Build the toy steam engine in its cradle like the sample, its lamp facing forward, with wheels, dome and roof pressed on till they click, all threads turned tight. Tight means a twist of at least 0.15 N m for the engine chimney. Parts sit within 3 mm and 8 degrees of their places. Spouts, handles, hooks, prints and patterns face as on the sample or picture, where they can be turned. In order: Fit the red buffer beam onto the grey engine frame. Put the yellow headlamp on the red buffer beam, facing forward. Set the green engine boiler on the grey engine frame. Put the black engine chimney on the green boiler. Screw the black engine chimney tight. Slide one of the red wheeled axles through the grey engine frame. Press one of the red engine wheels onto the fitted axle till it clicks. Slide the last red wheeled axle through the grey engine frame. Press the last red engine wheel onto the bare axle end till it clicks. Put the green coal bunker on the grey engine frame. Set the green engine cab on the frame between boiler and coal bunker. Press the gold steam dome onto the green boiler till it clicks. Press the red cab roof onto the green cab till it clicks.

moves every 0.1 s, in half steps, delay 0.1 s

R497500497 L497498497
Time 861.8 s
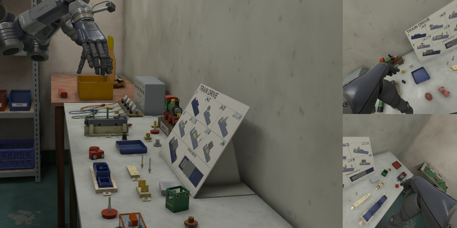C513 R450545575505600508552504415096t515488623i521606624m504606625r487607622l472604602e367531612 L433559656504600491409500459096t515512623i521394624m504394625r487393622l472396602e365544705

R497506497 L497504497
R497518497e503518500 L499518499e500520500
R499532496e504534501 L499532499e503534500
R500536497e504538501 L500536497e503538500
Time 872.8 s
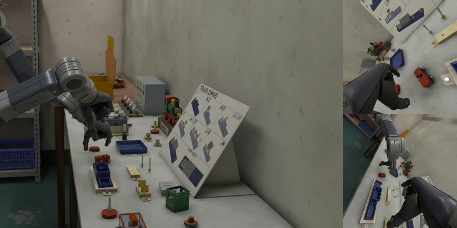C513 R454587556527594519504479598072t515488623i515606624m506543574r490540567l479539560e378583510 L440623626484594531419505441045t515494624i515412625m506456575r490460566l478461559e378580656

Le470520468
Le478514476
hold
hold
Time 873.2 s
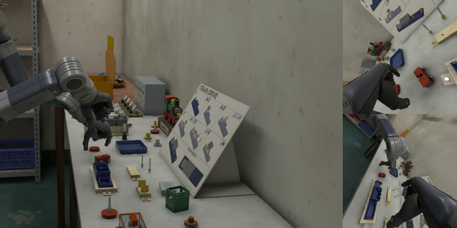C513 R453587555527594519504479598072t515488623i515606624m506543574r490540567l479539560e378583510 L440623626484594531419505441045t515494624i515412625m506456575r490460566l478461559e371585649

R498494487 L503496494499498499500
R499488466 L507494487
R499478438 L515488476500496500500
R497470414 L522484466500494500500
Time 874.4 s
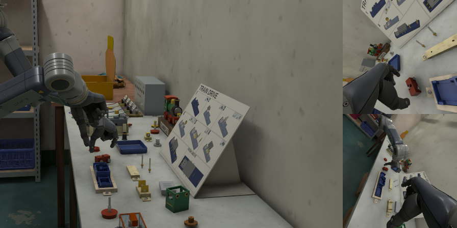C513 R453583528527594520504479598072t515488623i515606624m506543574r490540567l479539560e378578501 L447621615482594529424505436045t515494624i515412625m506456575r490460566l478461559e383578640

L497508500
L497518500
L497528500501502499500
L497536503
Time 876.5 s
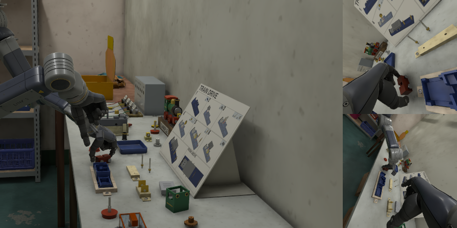C513 R453583527527594519504479598072t515488623i515606624m506543574r490540567l479539560e378578501 L447629613482594529424506436033t515487624i515422625m506456574r490460566l479461559e382579639

Lt500498500i500502500r501500500l501500500
Lr500500501
Lt501490498i501513498m500500499r500500499l500500499
Lt502478496i503523495m500500497r499500497l500500497
Lt502472493i503527492r500500497
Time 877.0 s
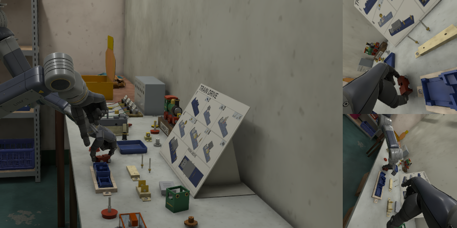C513 R453583527527594519504479598072t515488623i515606624m506543574r490540567l479539560e378578501 L447629613482594529424506436028t515484624i515425625m506456573r490460566l479461559e382579639

L499490501i503526493m500500497r500500497l501499497
L499476501500504500500t502470493i503528492m500500497r500500497
L493464513500516500500m500500497l501499498
L485460533500532500500m500500497r500500497l500500498
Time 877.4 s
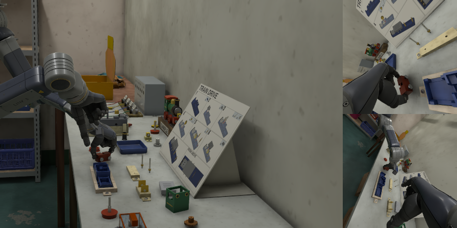C513 R453583527527594519504479598072t515488623i515606624m506543574r490540567l479539560e378578501 L447626614483594530422506438027t515483624i515426625m506456569r490460561l479460555e382579639

L476462551499544501500
L469466564499548501500m500500497r500499497l500500498e416536567
L467470569500546500500
L470472566500544500500m500500497r500499498l500499498
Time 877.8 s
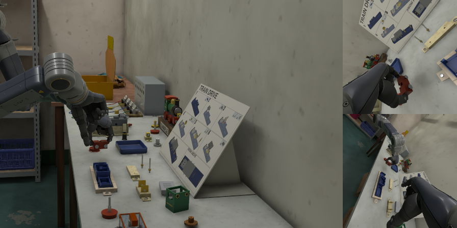C513 R453582528527594519504479598072t515488623i515606624m506543574r490540567l479539560e378578501 L443618626493594533406505467027t515483624i515426625m506456566r490459558l479460553e368586652

L471476561500540500500
L474482556501534499500m500499498r500499499
L477484553501532499500
L478486551500530500500
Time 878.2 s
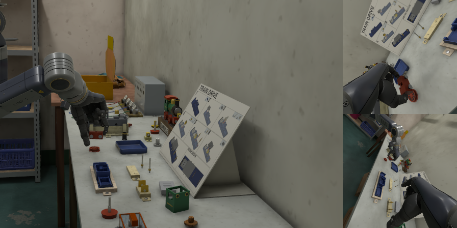C513 R453582527527594519504479598072t515488623i515606624m506543574r490540567l479539560e378578501 L438613639503594534400505495027t515483624i515426625m506455563r490459557l478459551e345591653

L478488549500528500500r499499499l500499500
L480490547503526500500
L480490547503526500500
L478488549500528500500
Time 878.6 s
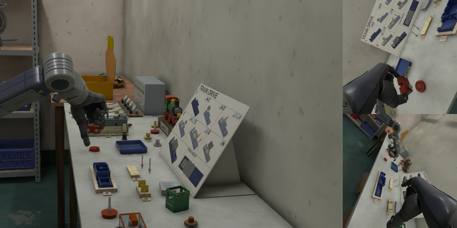C513 R453583527527594519504479598072t515488623i515606624m506543574r490540567l479539560e378578501 L434610649510594533401505516028t515483624i515426625m506455563r490458556l478458551e333592643

L478488551500530500500
L476490554500532500500
L474490558500534500500
L473490566500538500500
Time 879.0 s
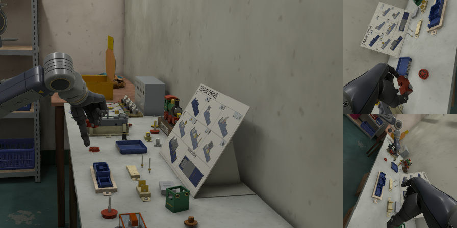C513 R453583527527594519504479598072t515488623i515606624m506543574r490540567l479539560e378578501 L430608659517594530407505535028t515483624i515426625m506455563r490458556l478458551e331592638

L469490573500544500500
L466488581500550500500
L464490590500554500500
L462494594500558500500e536490604
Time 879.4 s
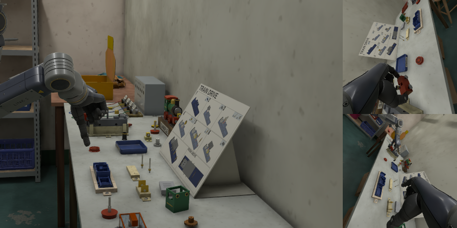C513 R453583527527594519504479598072t515488623i515606624m506543574r490540567l479539560e378578501 L424606677527594522427505568028t515483624i515426625m506455563r490458556l478458551e337592645

L464498590500560500500e528480610
L466506581500558500500
L476512560500548500500
L485516533500532500500
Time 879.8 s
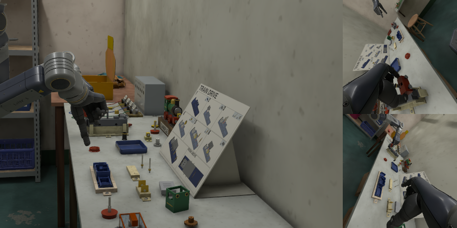C513 R453582528527594519504479598072t515488623i515606624m506543574r490540567l479539560e378578501 L417606696534594508462506592028t515483624i515426625m506455563r490458556l478458551e344588667

L492512511501518501500
hold
L499500499
L499500499500500500500
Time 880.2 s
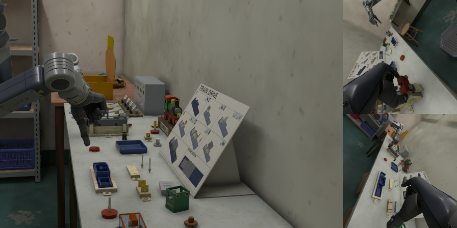C513 R453582528527594519504479598072t515488623i515606624m506543574r490540567l479539560e378578501 L416608699534594504474505596028t515483624i515426625m506455563r490458556l478458551e345586673

L500500500
hold
L500500500t504461487i505537486
L503502500499504501500t504459485i506540484
L503504500t504457484i505541483
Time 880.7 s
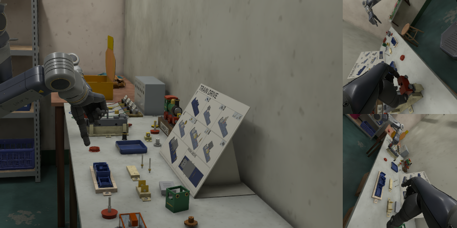C513 R453582528527594519504479598072t515488623i515606624m506543574r490540567l479539560e378578501 L416609699534594504474505596027t515483624i516426625m506455563r490458556l478458551e346586673

L500506500t505457484i505542483
L497506500
L497508500
L497510500
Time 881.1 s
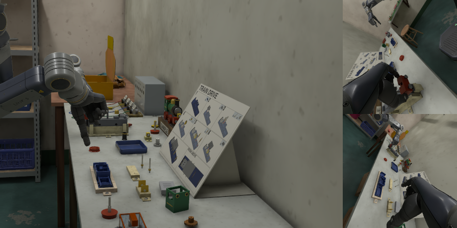C513 R453582528527594519504479598072t515488623i515606624m506543574r490540567l479539560e378578501 L417610699533594503476506597027t515482624i515425625m506455563r490458556l478458551e346586674

L497510500
L499512499
L499516499
R499500501 L499520499
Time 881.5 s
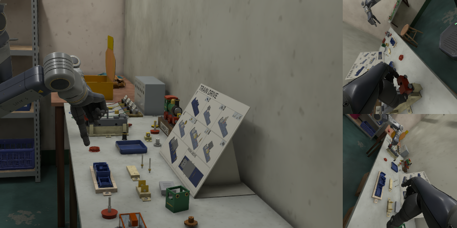C513 R453582528527594519504479598072t515488623i515606624m506543574r490540567l479539560e378578501 L416611699534594503475506597026t515481624i514425625m506455563r490458556l478458551e346586673

L500524500
L500528500
L500532500
L500502503500500500500t507460485
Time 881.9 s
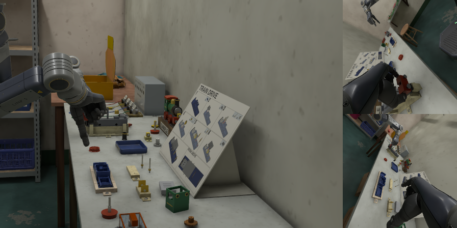C513 R453583527527594520504479598072t515488623i515606624m506543574r490540567l479539560e378578501 L416612699535594504475505597026t512479623i514423625m506455563r490458556l478458551e346586673

L501500501499500501500
hold
R497498500
hold
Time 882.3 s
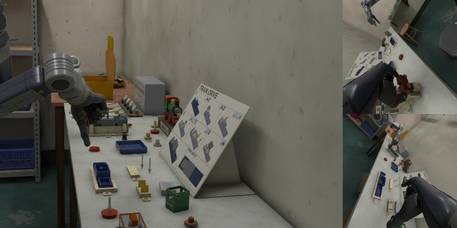C513 R454583528527594519504479598072t515488623i515606624m506543574r490540567l479539560e378578501 L417611699534594504475505597025t514479624i514423625m506455563r490458556l478458551e346586673

hold
L499500499499502501500
L499496496497502503500
L499492496
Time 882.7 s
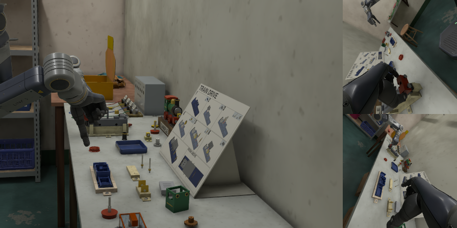C513 R453583527527594519504479598072t515488623i515606624m506543574r490540567l479539560e378578501 L416611699534594503476505597026t514479624i514423625m506455563r490458556l478458551e346586673

L496490499t504460485
L497492500
hold
hold
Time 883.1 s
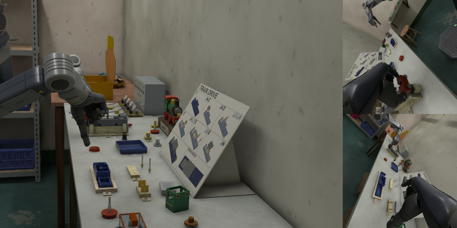C513 R453583528527594519504479598072t515488623i515606624m506543574r490540567l479539560e378578501 L416610698533594502476506597026t513479624i514423625m506455563r490458556l478458551e346586674

hold
L496498501500498500500
L493498504500496503500
L493500507
L496502504
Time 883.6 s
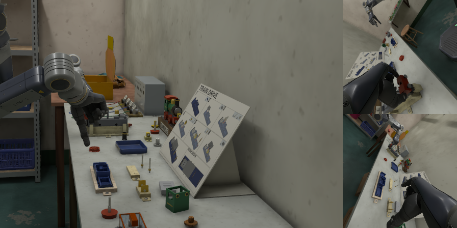C513 R453583528527594519504479598072t515488623i515606624m506543574r490540567l479539560e378578501 L416610699533594503475506597025t513479624i514423625m506455563r490458556l478458551e346586674

L497504500
L497508500
L497510500t504461485
L499510499
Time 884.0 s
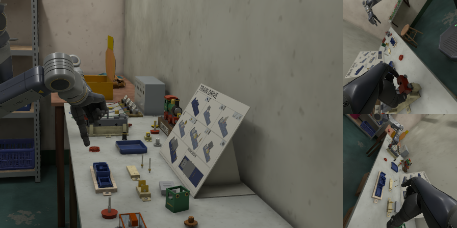C513 R453583528527594519504479598072t515488623i515606624m506543574r490540567l479539560e378578501 L416611700532595503474506596025t513479624i514423625m506455563r490458556l478458551e346586674

L499512499
L500516500
L500520500
L500524500
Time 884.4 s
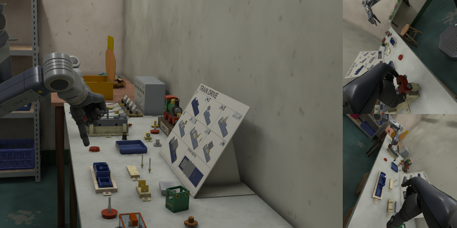C513 R453583527527594519504479598072t515488623i515606624m506543574r490540567l479539560e378578501 L415612700533594503474506596025t511479623i513423625m506455563r490458556l478458551e346586674

L500528500t508461485
L500502503500500500500
L501500501
hold
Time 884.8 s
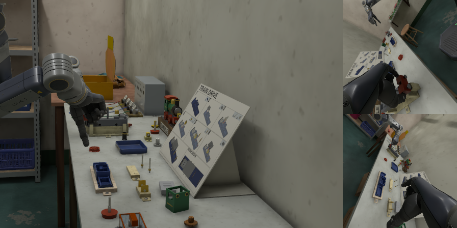C513 R453583527527594520504479598072t515488623i515606624m506543574r490540567l479539560e378578501 L415612700533594503474506596025t512479623i514423625m506455563r490458556l478458551e346586673

L499504499500500503500
hold
hold
L499500499
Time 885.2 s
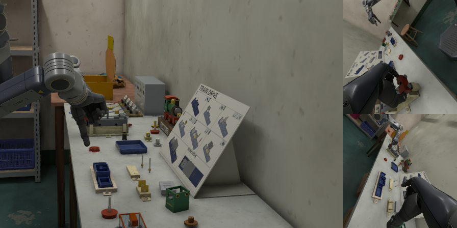C513 R453583527527594519504479598072t515488623i515606624m506543574r490540567l479539560e378578501 L416611700533594503474506596025t513479624i514423625m506455563r490458556l478458551e346586674

L497496497
L497492497t505461485
L499490499
hold
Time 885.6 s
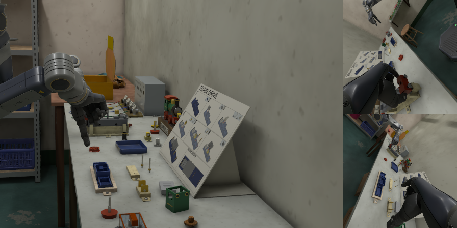C513 R453583528527594519504479598072t515488623i515606624m506543574r490540567l479539560e378578501 L416611699532595503474506596026t513479624i514423625m506455563r490458556l478458551e346586674

hold
hold
Lt503461485
L497500500500502500500
